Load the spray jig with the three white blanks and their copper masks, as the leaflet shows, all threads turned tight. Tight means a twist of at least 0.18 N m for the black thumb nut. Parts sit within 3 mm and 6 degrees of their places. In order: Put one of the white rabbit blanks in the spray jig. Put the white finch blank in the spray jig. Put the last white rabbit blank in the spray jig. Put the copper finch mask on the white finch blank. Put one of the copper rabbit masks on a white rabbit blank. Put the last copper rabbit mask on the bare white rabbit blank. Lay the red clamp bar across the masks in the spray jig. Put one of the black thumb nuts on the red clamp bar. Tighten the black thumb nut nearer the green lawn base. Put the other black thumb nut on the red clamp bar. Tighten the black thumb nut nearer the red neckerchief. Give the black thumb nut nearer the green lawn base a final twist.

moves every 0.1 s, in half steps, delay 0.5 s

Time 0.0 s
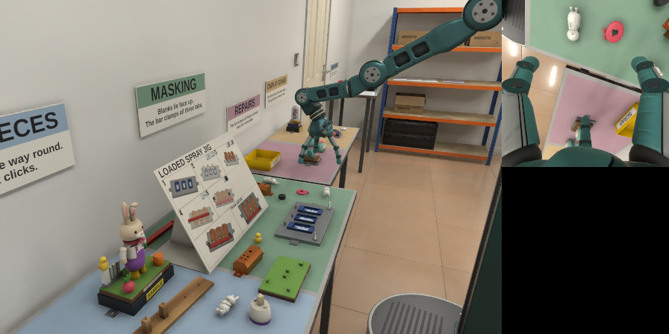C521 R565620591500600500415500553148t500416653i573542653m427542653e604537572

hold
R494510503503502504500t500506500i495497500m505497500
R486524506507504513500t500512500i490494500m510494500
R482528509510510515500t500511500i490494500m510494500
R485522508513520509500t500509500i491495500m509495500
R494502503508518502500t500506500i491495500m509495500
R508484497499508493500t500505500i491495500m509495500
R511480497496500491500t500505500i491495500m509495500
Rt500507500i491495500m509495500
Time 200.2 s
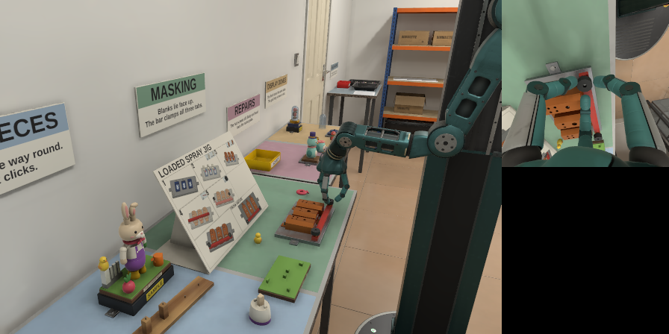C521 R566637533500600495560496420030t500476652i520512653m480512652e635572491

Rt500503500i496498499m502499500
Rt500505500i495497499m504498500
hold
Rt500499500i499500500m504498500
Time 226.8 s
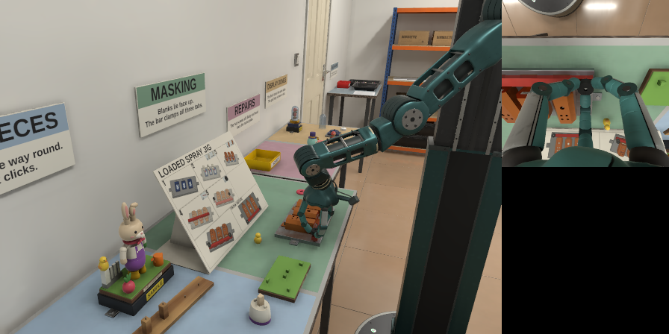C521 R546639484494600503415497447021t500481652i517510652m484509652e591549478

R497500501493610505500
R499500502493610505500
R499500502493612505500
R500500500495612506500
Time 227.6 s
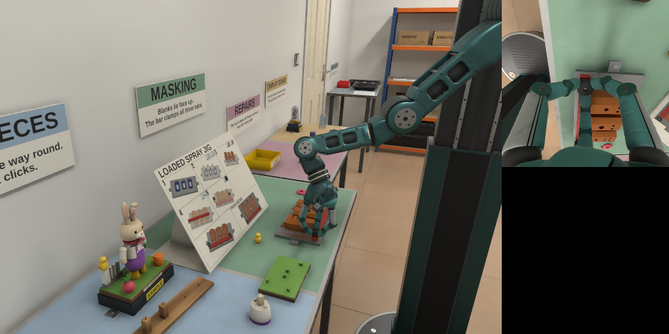C521 R546639484495600504449494586019t500482652i516509652m485509652e603558489

R500500500495612504500
R497500501495610506500i471483479m528483479
R497500501495602506500
R500502500495594504500
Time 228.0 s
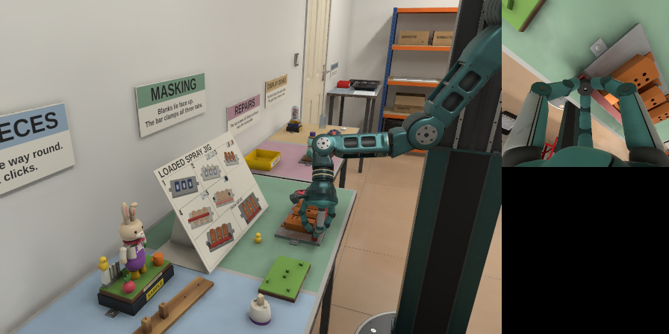C521 R546639484495600503526498596020t500482652i516509652m485509652e619568488

R499500497495564504500i475484481m530482478
hold
R498500499500508500500
R498500499t500525486i474484481m530481478
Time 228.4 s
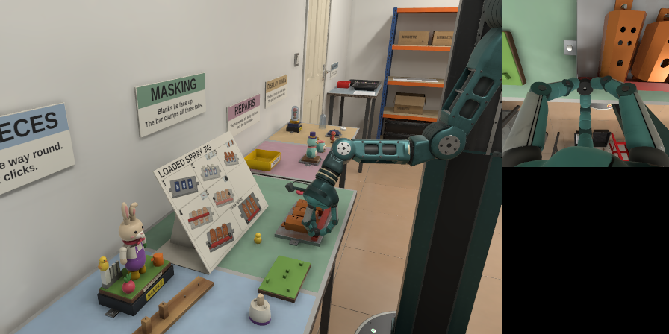C521 R546639485495600504587502550020t500481652i515509652m484509652e630572484

Ri474484481m530481479
Rt500521489i477486485m526484483
R498494499t500509496i490494495m512493494
R498486499500500500500t500499500i500500501m500500501
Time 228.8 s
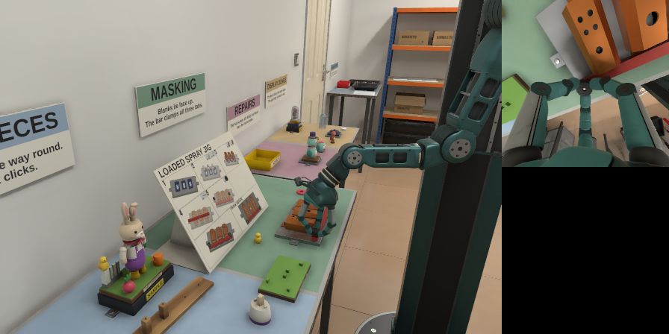C521 R546639485494600503599505516019t500481652i514508651m484509652e632572483

R498484499499474497500t500499500i501500500m499500500
R497484501497440492500t500498500i500500499m499501499
R499492502497416489500t500497500i501500499m499501499
R501498503497400492500t500498500i503502500m498501500
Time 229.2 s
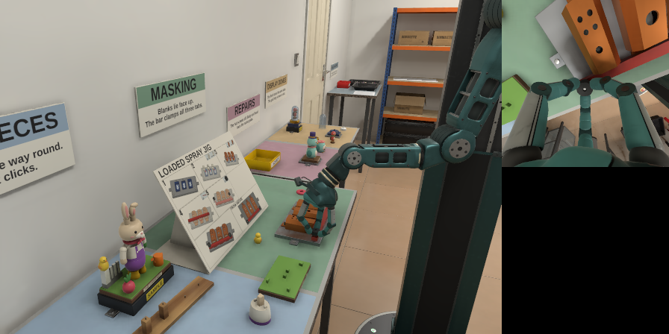C521 R546639485495600503599505516020t500481652i515509651m484509652e632572483

R499502502497390496500t500499500i504502500m498501500
R497506501498384499500t500499500m498501500
R498508499500394500500i502501500
R501504498500434500500
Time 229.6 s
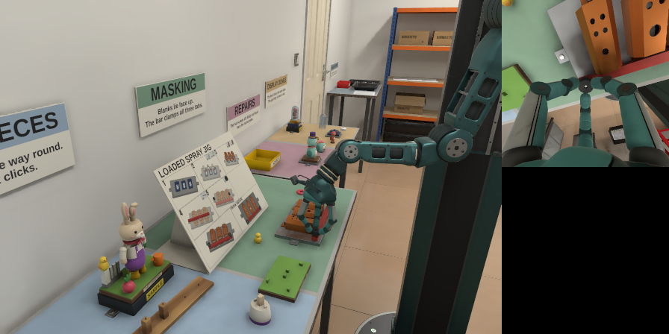C521 R546636484498600501590501544023t500479652i516509652m483510652e626571485

hold
hold
hold
Rt500502500i498499500m502499500
